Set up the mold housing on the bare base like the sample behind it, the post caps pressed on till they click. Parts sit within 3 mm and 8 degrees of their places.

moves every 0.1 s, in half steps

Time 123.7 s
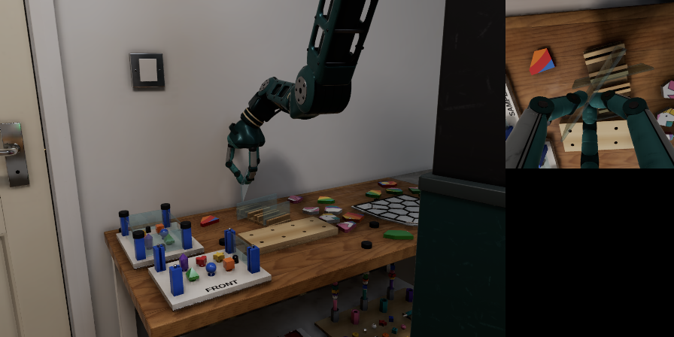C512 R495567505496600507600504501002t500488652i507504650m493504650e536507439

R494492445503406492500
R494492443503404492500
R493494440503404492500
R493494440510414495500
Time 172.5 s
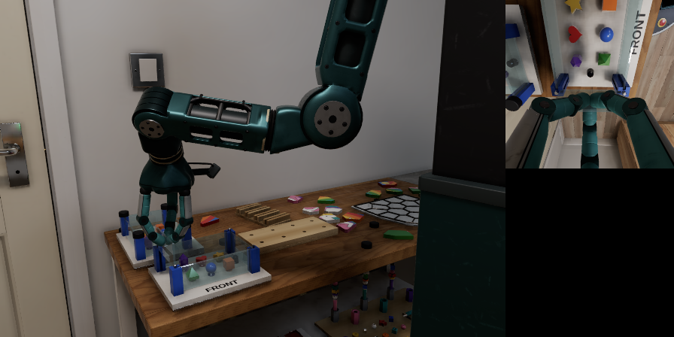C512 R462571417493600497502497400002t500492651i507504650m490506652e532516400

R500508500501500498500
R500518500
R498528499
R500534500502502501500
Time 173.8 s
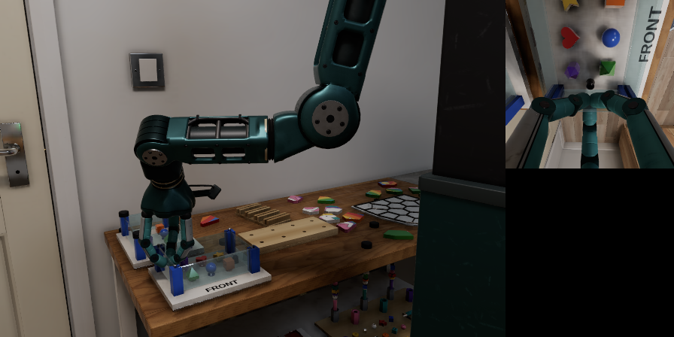C512 R462582417494600498501498400002t500492651i507504650m490506652e532516400

Rt500500499i498499499m505497497
R500502500t500494501i505503502m499501500
Rt500492502i507504503m496502501
R500500500t500493502i507504502
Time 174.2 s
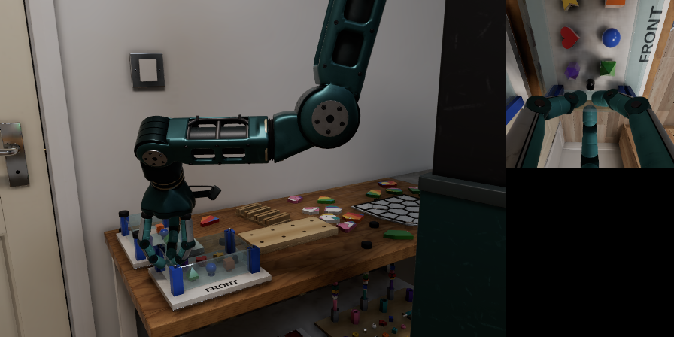C512 R462582417494600498501498400012t500485652i512507652m487507652e531516400

R500498500i505503501
R500492500t500499500i502501500
R500484500
R500476500
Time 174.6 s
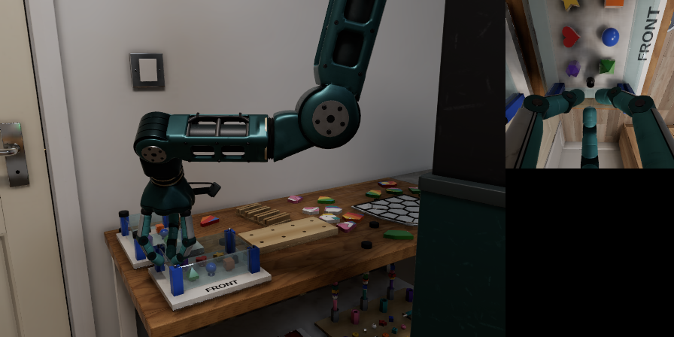C512 R462580416494600498501498400017t500483652i515508652m486508652e532516400

R500466500
R497456501498500499500
R489450502495504502500
R456450510488516511500
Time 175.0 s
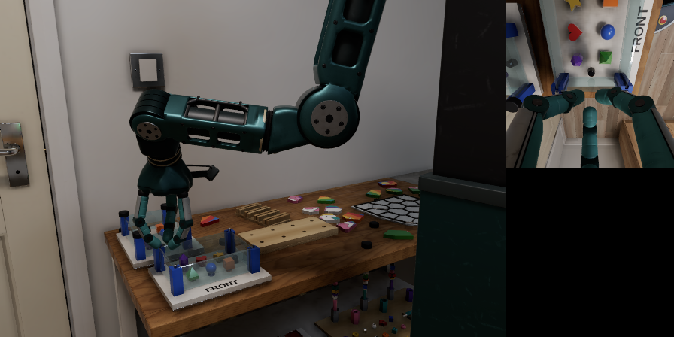C512 R461571417492600496499496400017t500483652i515508652m486508652e531516400

R421454519478528516500
R398450532471536522500
R391440545471538524500
R398430556471538524500
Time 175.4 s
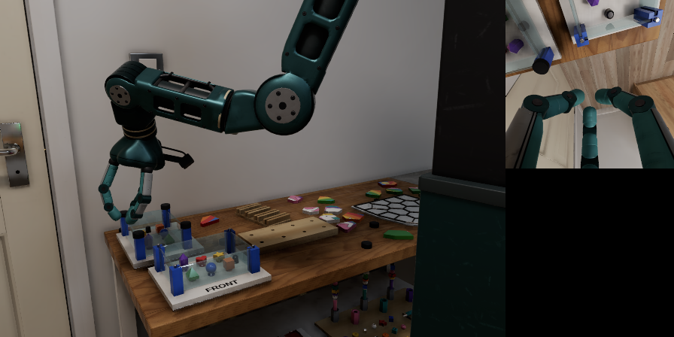C512 R442562422477596483480478405017t500483652i515508652m486508652e517511405

R407424561471536524500
R416420564473534524500
R423416571477532524500
R431412576478532522500
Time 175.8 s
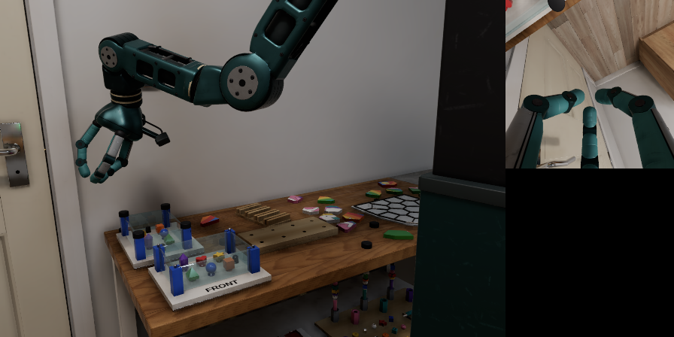C512 R422543437454584473462453420017t500483652i515508652m486508653e503503415

R439408578478530522500
R447406581478528522500
R455404582479526523500
R464400585480526521500
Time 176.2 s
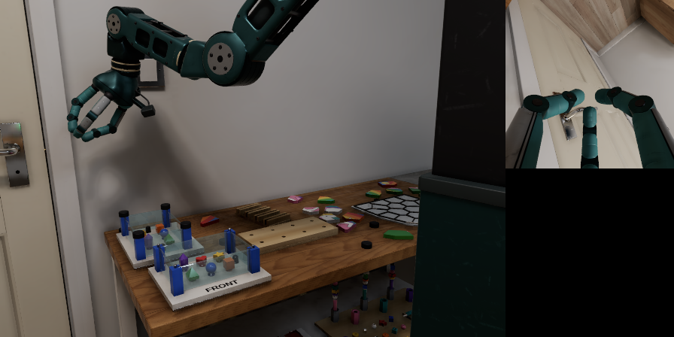C512 R410523454436571471456435437017t500483652i515508652m486508653e495492428

R473400584481524519500
R479406579483522518500
R485420569486518516500
R492458546492512512500
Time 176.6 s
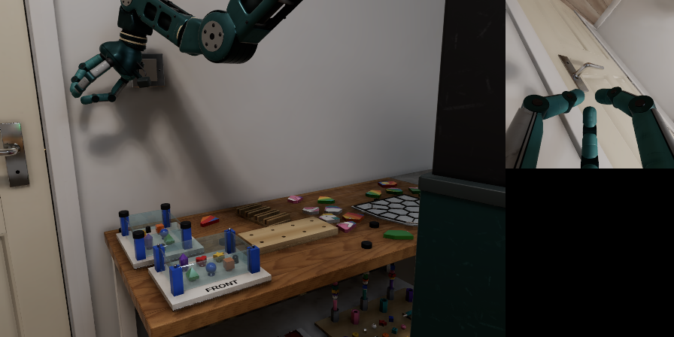C512 R406504469424560474457424452017t500483652i515508652m486508653e492482439

R498494525495508507500
hold
hold
hold
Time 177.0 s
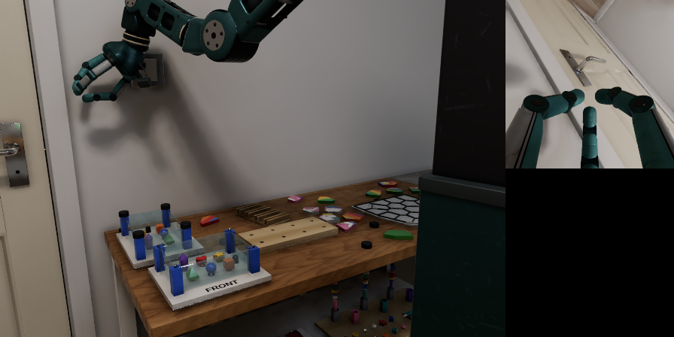C512 R406505471422558475457422454017t500483652i515508652m486508653e493482441

hold
Rt500496499i503502499m503498500
Rt500495500
Rt500490503i507504503m503498500
Rt500490503i507504503m503498500
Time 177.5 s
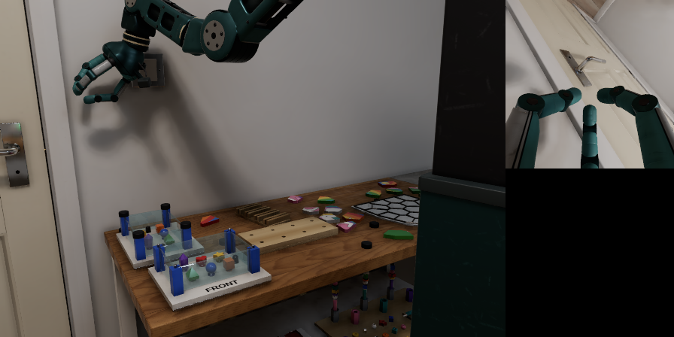C512 R406505471423558475457423454021t500478653i518510652m488507653e493482441

Rt500490502i507504502m503498500
Rt500490502i507504502m503498500
Rt500490502i507504502m503498500
Rt500489502i507504502
